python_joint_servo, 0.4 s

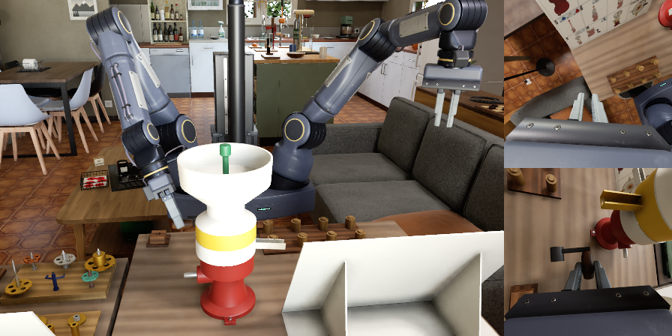R joints 28 10 21 134 8 17 -114, 376 -179 130, 34 38 -86, 93 1 37, 23. L joints 42 18 45 61 -34 103 -38, 442 419 382, 0 0 -100, -50 -86 0, 14. Torso joints 468. Base. Camera 1280 -121 614, -93 12 -36, 13 99 0
right.servo_j([0.495, 0.181, 0.371, 2.339, 0.138, 0.297, -1.988])
right.gripper.move(0.023)
left.servo_j([0.734, 0.323, 0.780, 1.071, -0.596, 1.803, -0.657])
left.gripper.move(0.014)
torso.move(0.468)
base.move(0.000, 0.000, 0.000)

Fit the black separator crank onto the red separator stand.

right.servo_j([0.597, 0.376, 0.374, 2.074, 0.142, 0.328, -2.138])
right.gripper.move(0.000)
